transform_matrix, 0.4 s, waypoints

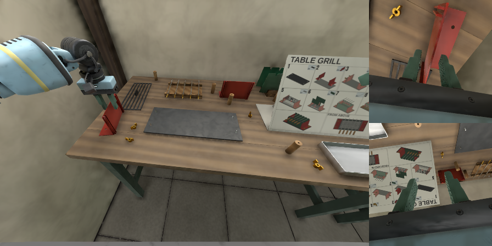R 440 -384 313, 47 1 -88, -1 100 1, 50. L 625 314 95, 0 1 -100, -9 100 1, 32. Base. Head 0 47. Camera 215 0 425, 69 0 -73, 0 -100 0
right matrix: -0.882 -0.012 0.471 0.440 -0.006 1.000 0.013 -0.384 -0.471 0.008 -0.882 0.313; gripper: 0.050
left matrix: -0.996 -0.092 -0.002 0.625 -0.092 0.996 0.008 0.314 0.001 0.008 -1.000 0.095; gripper: 0.032
base: 0.000 0.000 0.000
head: 0.000 0.813

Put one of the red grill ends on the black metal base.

right matrix: -0.882 -0.012 0.471 0.440 -0.006 1.000 0.013 -0.384 -0.471 0.009 -0.882 0.313
left matrix: -0.996 -0.092 0.000 0.625 -0.092 0.996 0.008 0.314 -0.001 0.008 -1.000 0.095; gripper: 0.000
head: -0.016 0.796
